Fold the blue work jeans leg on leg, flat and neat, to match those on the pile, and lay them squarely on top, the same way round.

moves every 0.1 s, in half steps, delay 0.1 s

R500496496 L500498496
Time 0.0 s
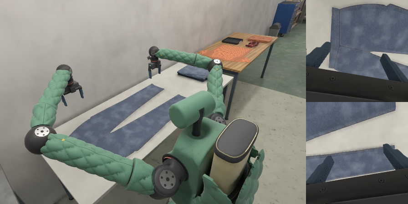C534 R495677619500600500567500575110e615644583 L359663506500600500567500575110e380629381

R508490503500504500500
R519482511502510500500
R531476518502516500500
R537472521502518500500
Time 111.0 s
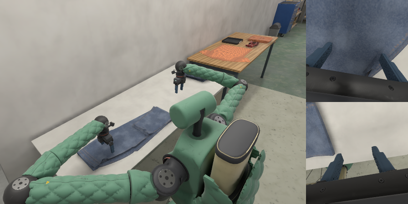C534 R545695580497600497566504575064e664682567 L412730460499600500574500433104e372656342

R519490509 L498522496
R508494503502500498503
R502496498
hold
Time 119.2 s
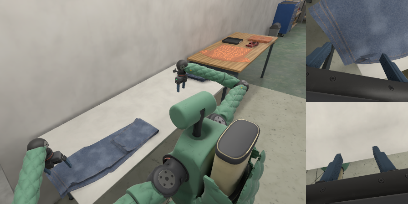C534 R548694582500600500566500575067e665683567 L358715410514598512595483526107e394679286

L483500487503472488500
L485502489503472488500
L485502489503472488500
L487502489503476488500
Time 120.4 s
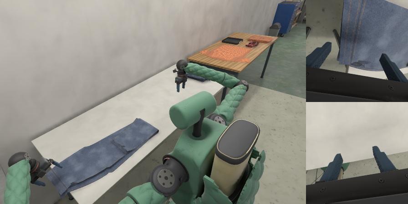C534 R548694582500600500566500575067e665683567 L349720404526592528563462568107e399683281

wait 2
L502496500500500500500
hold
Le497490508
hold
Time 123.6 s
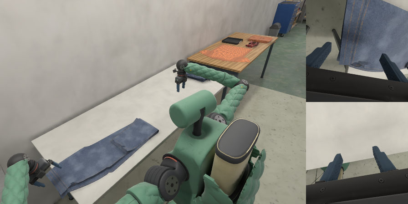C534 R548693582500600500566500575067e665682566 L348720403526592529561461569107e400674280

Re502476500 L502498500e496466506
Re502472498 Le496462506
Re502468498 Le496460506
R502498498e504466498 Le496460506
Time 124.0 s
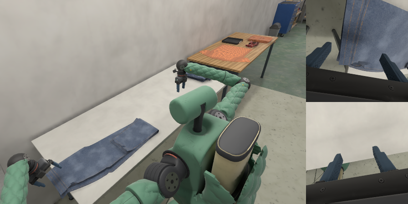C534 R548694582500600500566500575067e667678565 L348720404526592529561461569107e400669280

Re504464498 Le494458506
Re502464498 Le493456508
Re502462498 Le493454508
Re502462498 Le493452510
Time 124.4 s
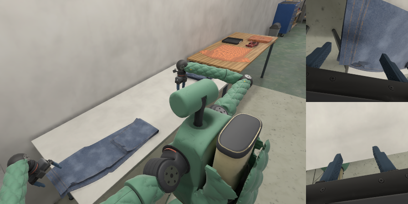C534 R548694582500600500566500575067e668671564 L348720404526592529561461569107e400662280

Re502464498 Le493454510
Re500466500 Le493458510
Re500468500 Le493462510
Re498470502 Le491464509
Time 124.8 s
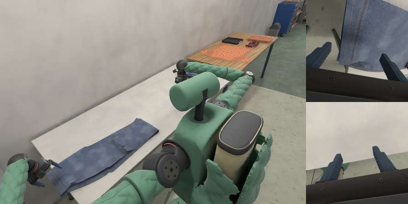C534 R548694582500600500566500575067e670664563 L348720404526592529561461569107e399654280

R502496498e498472502 Le491462509
Re498472502 Le491460509
R502496500e498470502 Le491460511
Re496476504 L502496498e491470509
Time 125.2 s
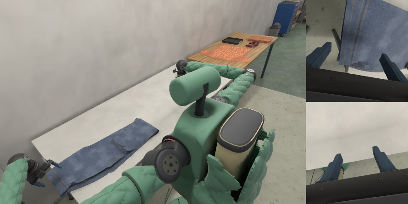C534 R548694582500600500566500575067e671658562 L348720404526592529561461569107e398648281

Le493482508
hold
hold
hold
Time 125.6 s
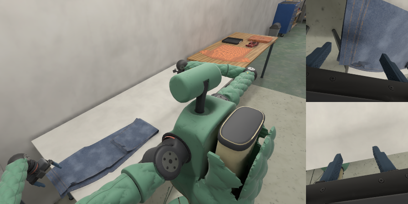C534 R548694582500600500566500575067e671655561 L348720403526592529561461569107e398645282

hold
hold
L502502500502500498500
L502508500
L502514500504500498500
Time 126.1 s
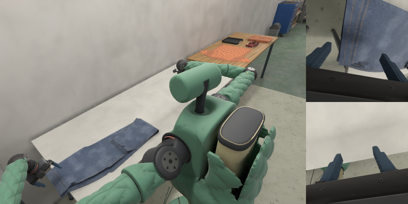C534 R548694582500600500566500575067e671655561 L348721404527592530561460568107e398645282

L502516500504500496500
L504518500504500496500e494508506
L504520500504500496500
L506524500506500496500
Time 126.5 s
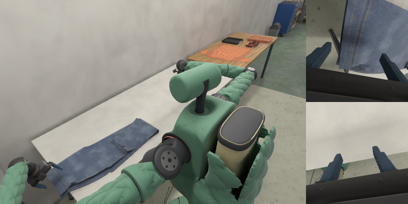C534 R548694582500600500566500575067e671655561 L349725404529590532560457567107e398646282

L506522504506500496500
L506524502506498494500e491502509
L506524502506500494500e491510507
L506526502509500493500e491512509
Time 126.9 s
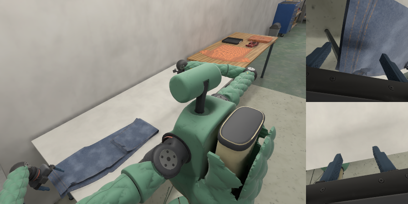C534 R548694582500600500566500575067e671655561 L349731405532587536558451565107e397648282

L506526504511500491500e489510509
L508526507515500489500e489510511
L510524507517500487500e487510513
R502498498 L509518509515500487500e487508513
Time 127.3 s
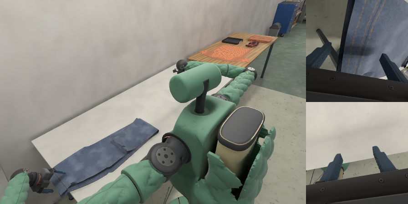C534 R548694582500600500566500575067e671655561 L351737406539581544554441560107e397651283

L513510513511500491500e487506511
L515506515509498493500e489506513
L519504517509498493500e487504513
L517500517506500494500e489504513
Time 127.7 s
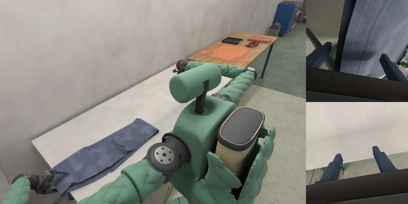C534 R548694582500600500566500575067e671656561 L353740409544574550549433556107e396653284

L517498515506500496493e489504511
L513494511504500496500e491502509
L511490509e491498509
L508492507e491498509
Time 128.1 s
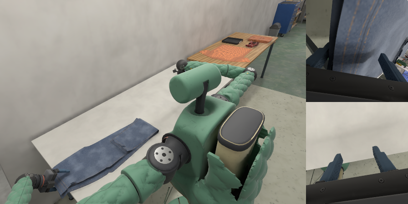C534 R548693582500600500566500575067e671656561 L356740412547571553547429553100e395654285

Le491500507
hold
hold
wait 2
L500490496502500500493
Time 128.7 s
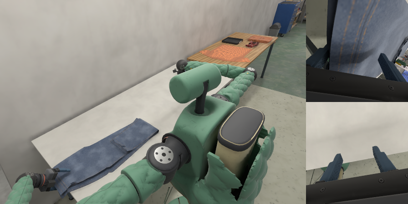C534 R548693582500600500566500575067e671656561 L356740413547571553547429553100e395654285

L496482494
L495480492500500500500
L495480492500500500493
L497482492
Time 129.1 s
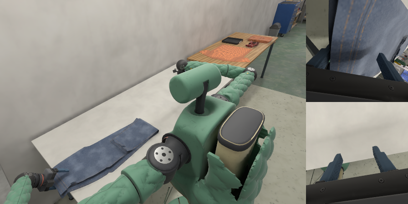C534 R548693582500600500566500575067e671656561 L356737412547571553547429553093e396654284

L495484492500500500493
L495486492
L495488492500500500493
L495492492
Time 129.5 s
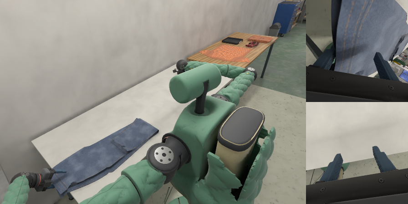C534 R548693582500600500566500575067e671656561 L354735410547570553547429553079e397654283

L496494494500500500493
L496498494
L496500494500500500493
L496500494
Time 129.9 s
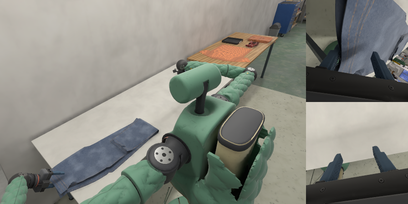C534 R548693582500600500566500575067e671656561 L353734409547570553547429553065e397654282

L498500496500500500493
L498502496
L498504496500500500493
hold
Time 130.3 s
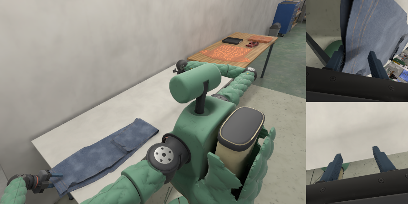C534 R548693582500600500566500575067e671656561 L352735408547570553546429553051e397654282

L502498498500500502493
hold
L502496498500500500493
hold
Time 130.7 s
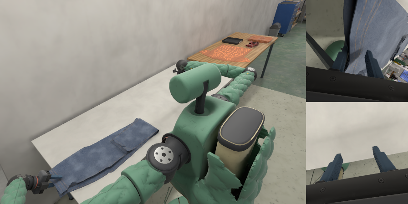C534 R548693582500600500566500575067e671656561 L352735407547571553547429553037e397654282

L502498500500500500493
hold
L502496500500500500493
hold
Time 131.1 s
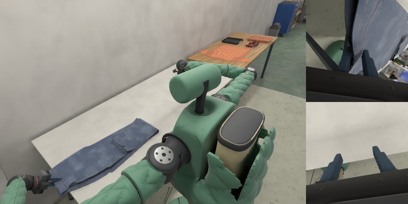C534 R548693582500600500566500575067e671656561 L352736407547570553547429553023e397654282

L502496500500500500493
hold
L502496500500500500496
hold
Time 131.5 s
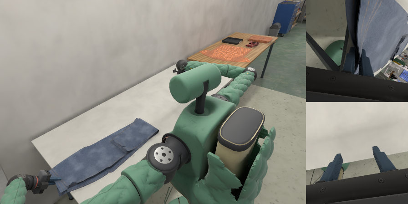C534 R548693582500600500566500575067e671656561 L352735407547570553546429553010e397654282

hold
L502498500
L502498500500500500497
L504490502498500502500
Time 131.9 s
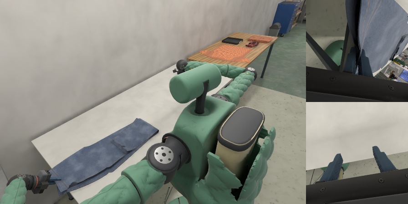C534 R548693582500600500566500575067e671656561 L352735408547570553546429553007e397654283

L506478504496500506500
L508468507493500508500
L509462509491500507500
L511458511491500507500
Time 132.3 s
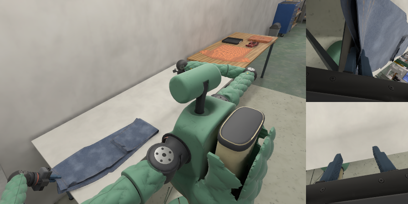C534 R548693582500600500566500575067e671656561 L353731409544574550549433556007e398654282

L515458513489500509500
L517456515487500511500
L519456519487500513500
L523456522485502513500
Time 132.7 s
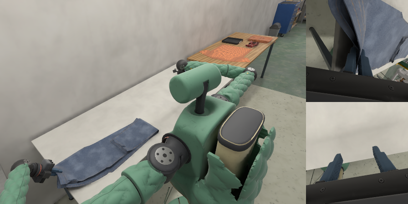C534 R548693582500600500566500575067e671656561 L356722412539581544554442561007e398653281

L524450524485500513500
L524450526485500513500
L526450526485500513500e480474527
L528450528485500513500
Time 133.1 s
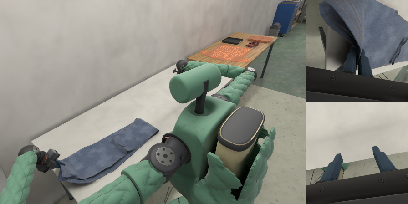C534 R548694582500600500566500575067e671656561 L360713417530589534559454567007e396650283

L528450530485500513500
L532448532485502515500
L532448532485502515500
L532450532485500513500
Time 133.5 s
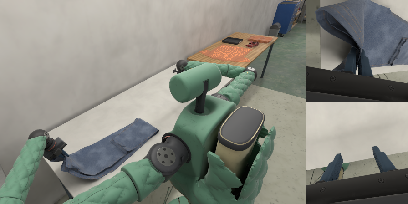C534 R548694582500600500566500575067e671655561 L366703424521595524563468571007e392645289

L532450532485500513500
L534448534485500513500e470456556
L534446536487500513500e472452556
L534448534489500511500e476452556
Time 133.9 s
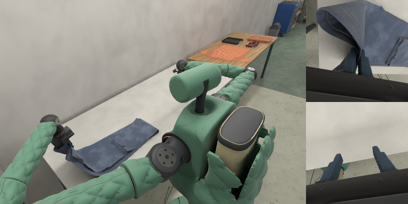C534 R548694582500600500566500575067e671655561 L373692432512598514565482573007e387638298

L536448535487500509500e476452558
L536450535487500509500
L535450539489500511500
L534454536489500511500
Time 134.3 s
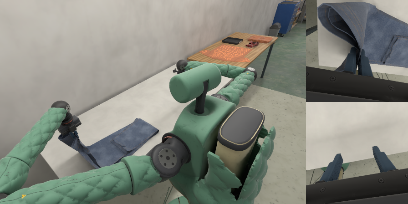C534 R548694582500600500566500575067e671656561 L380682440504600505566493575007e383628309

L536454537489500509500
L536454537489500509500
L536458535489500507500e487450567
L536460535491500507500e491448570
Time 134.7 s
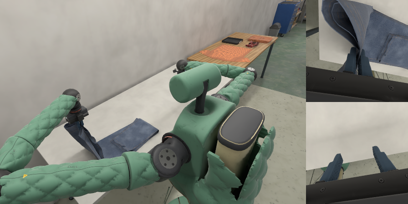C534 R548694582500600500566500575067e671656561 L388673448497600497566504575007e379619322

L536460537491500509500e493450572
L534466534491500507500e495458570
L534472534491500507500e497460572
L534476534491500507500e497462572
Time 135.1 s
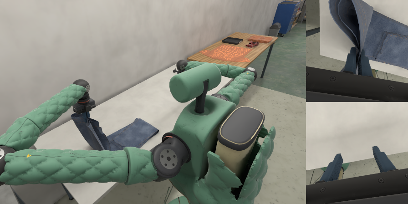C534 R548694582500600500566500575067e672656561 L395666456492599491566512574007e378608335

L532482534491500509500e499464574
L532486532491500509500e501464574
L532488530491500509500e503466574
L530488530491500507500e503470570
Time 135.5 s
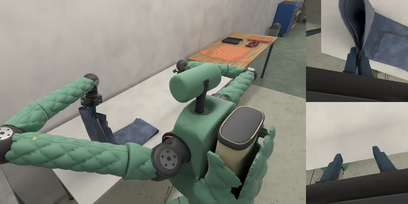C534 R548694582500600500566500575067e671656561 L402663464486598484565521573007e378600349

L528490528491500507500e505474569
L526492526493500508500e506478565
L524494524494500506500e506482561
L517496515496502504500e505488546
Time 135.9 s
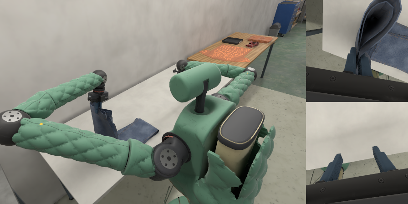C534 R548694582500600500566500575067e671655561 L408662471481596479563529572007e380594361

hold
L502496498
hold
hold
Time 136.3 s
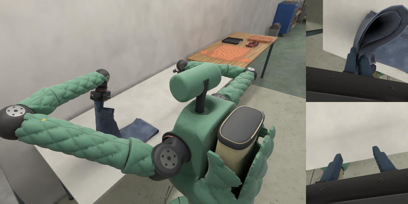C534 R548694582500600500566500575067e671655561 L410662472480595478564530571007e380592366

hold
hold
L498498496
hold
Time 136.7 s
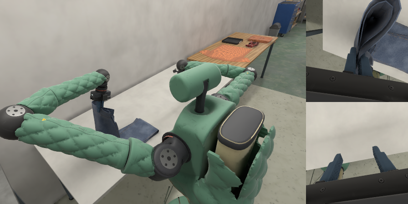C534 R548694582500600500566501575067e672655561 L410662473480595478564530571007e380592366

hold
L500496496
hold
hold
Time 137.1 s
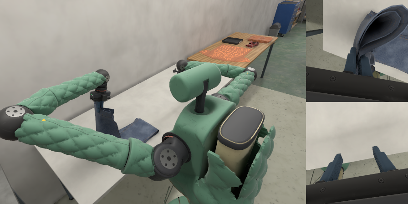C534 R548694582500600500566500575067e671655561 L409662472480595478564530571007e380593366

hold
hold
hold
hold
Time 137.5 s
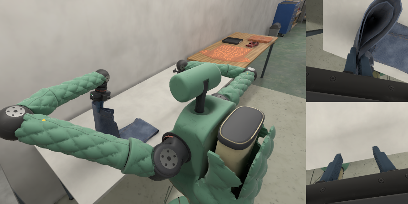C534 R548694582500600500566501575067e671655561 L409662472480595478564530571007e380593366

hold
hold
hold
hold
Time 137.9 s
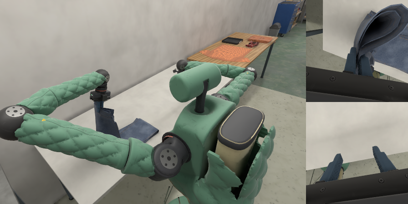C534 R548694582500600500566500575067e671655561 L409662472480595478564530571007e380593366

hold
hold
hold
hold
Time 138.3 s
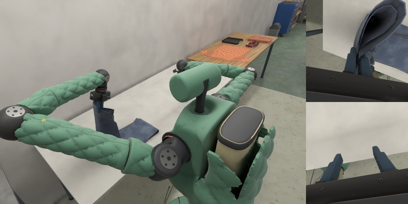C534 R548694582500600500566500575067e671655561 L409662472480595478564530571007e380593366

hold
L512500507498500502500
L521504519
L528508530496500504500
